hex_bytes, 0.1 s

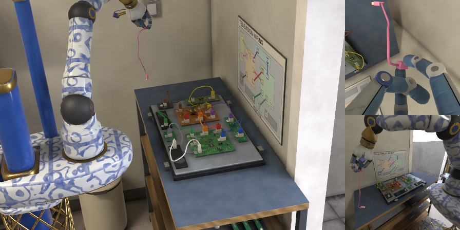R -168 696 2076, 29 84 47, 44 -55 71, 19, tips 0 28 103, 12 3 149, -12 3 149. Base. Camera 1053, -3 49 87, 100 6 0

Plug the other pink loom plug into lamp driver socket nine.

7D57D97EA800800800F7C800800800800800800800800800802837800
